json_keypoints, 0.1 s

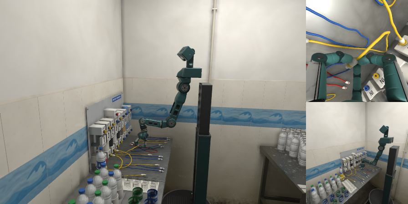R 484 114 96, 46 11 -88, 89 -7 46, 10, tips 0 -19 136, 9 5 135, -9 5 137. Base. Camera 156 1746 849, 11 -97 -20, -99 -11 1
{"arm": {"points": [428.8, 100.3, 201.3, 471.0, 114.9, 88.9, 497.9, 112.7, 102.8], "thumb": [0.0, -19.4, 136.3], "index": [9.3, 5.4, 134.9], "middle": [-9.0, 5.2, 137.2]}, "base": [0.0, 0.0, 0.000]}

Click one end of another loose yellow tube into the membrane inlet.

{"arm": {"points": [441.8, 98.9, 197.3, 491.6, 120.5, 89.8, 508.7, 124.1, 100.4], "thumb": [0.0, -3.3, 127.0], "index": [-2.7, -1.6, 123.8], "middle": [8.0, -4.8, 121.2]}, "base": [0.1, 0.0, 0.000]}
